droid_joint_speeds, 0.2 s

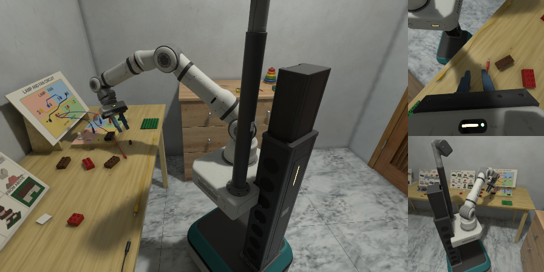R joints -38 45 71 16 97 25, 443 384 114, -59 -11 -80, -19 98 0, 26. Torso joints 358. Base. Camera -446 601 567, 68 -53 -51, -61 -79 0

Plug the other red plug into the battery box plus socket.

[-0.04, 0.17, 0.21, 0.60, 0.01, 0.38, 0.77, 0.000, 0.000, 0.000, 0.00]
